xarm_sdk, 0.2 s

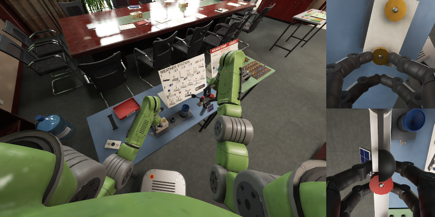R 575 -246 273, 0 0 -100, 78 63 0, 16, tips 19 -15 145, 18 17 145, -18 17 145, -18 -16 145. L 416 97 119, 0 0 -100, -59 -81 0, 20, tips 18 18 146, 18 -18 146, -18 -6 142, -18 6 142. Base. Camera 106 7 800, 56 6 -83, 10 -99 0
right.set_servo_cartesian([575.3, -245.7, 273.2, -180.0, -0.2, 129.1])
right.set_gripper_position(110)
right.move_thumb(18.7, -15.2, 145.3)
right.move_index(18.4, 17.2, 145.4)
right.move_middle(-18.4, 16.7, 145.3)
right.move_ring(-18.4, -15.7, 145.2)
left.set_servo_cartesian([416.3, 97.4, 119.4, -180.0, 0.0, -36.2])
left.set_gripper_position(135)
left.move_thumb(18.1, 17.7, 145.7)
left.move_index(18.4, -18.3, 146.1)
left.move_middle(-18.4, -5.8, 141.8)
left.move_ring(-18.4, 5.6, 141.7)
base.move(0.0, 0.0, 0.0)

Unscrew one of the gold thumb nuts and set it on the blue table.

right.set_servo_cartesian([574.7, -245.6, 274.6, -180.0, -0.1, 129.1])
right.set_gripper_position(12)
right.move_thumb(18.8, 21.7, 121.3)
right.move_index(18.9, -36.6, 97.1)
right.move_middle(-17.9, -36.0, 99.9)
right.move_ring(-17.9, 35.5, 103.7)
left.set_servo_cartesian([413.2, 88.7, 119.9, -179.7, -0.3, -8.2])
left.set_gripper_position(35)
left.move_thumb(18.3, 2.2, 139.1)
left.move_index(18.4, 6.9, 135.4)
left.move_middle(-18.4, 4.8, 136.9)
left.move_ring(-18.4, -5.0, 136.8)
base.move(0.1, 0.0, 0.0)
